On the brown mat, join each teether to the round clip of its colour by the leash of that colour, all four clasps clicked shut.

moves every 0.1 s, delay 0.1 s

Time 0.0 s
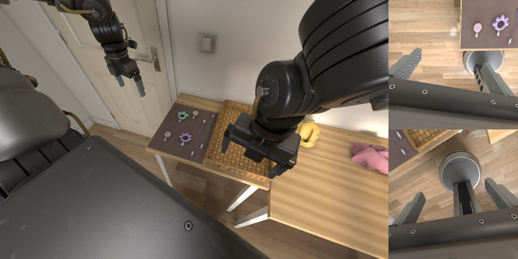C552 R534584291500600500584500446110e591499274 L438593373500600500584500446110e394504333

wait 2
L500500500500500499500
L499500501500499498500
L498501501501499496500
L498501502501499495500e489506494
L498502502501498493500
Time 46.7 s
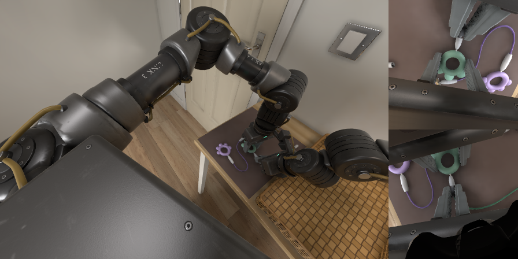C552 R563629317482583552594500533009e633556262 L559631328500600500406500467045e506536346

R498498507503500501500 L503500492
R498498507
hold
hold
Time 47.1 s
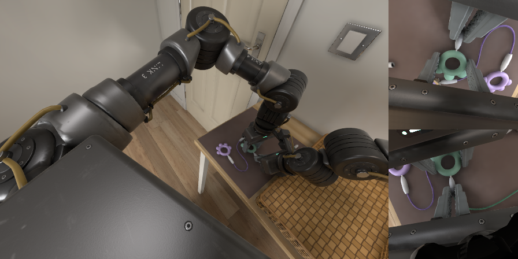C552 R563629317482583552594500533009e633556261 L559631328500600500406500466050e506536347

R499498503
R500499500502500501500 L503500491498501499500
R501500496501500500500 L503500492499500500500
R502500494500500500500 L502500494500500500500
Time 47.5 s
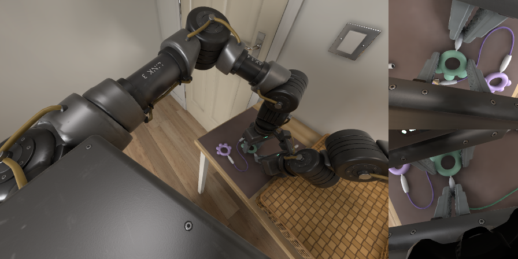C552 R563629316482583552594500533009e633557260 L559631327500600500406500466050e507536346

R502500494
R501500495
L499500500501500500500
hold
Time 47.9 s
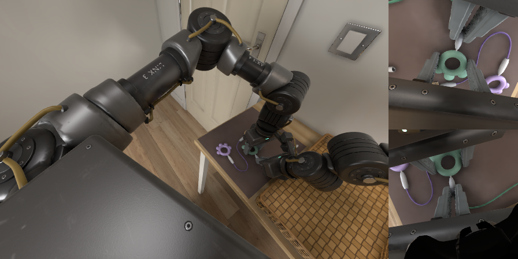C552 R564629315482583553594500533009e634557260 L560631326500600499406500467051e507536346

hold
R501500498
hold
R501502499 L499502502
R500505500 L499505502
R500506500 L499506502
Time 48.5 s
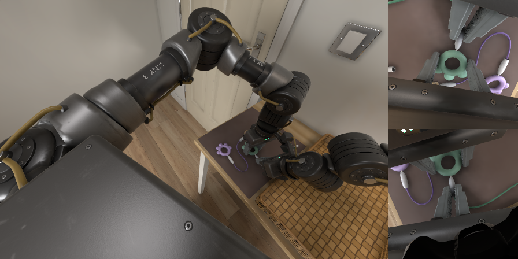C552 R564630315482583553594500533009e634558259 L560631326500600500406500467051e508537346

R500505500 L499505501
R500503500499500500513 L500503501500500500514
hold
hold
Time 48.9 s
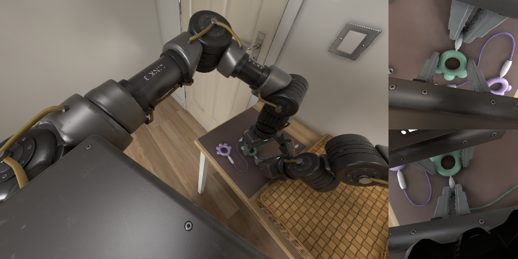C552 R564631315482583552594500533009e634559260 L560633326500600500406500467051e508538346

R500500499
hold
hold
hold
hold
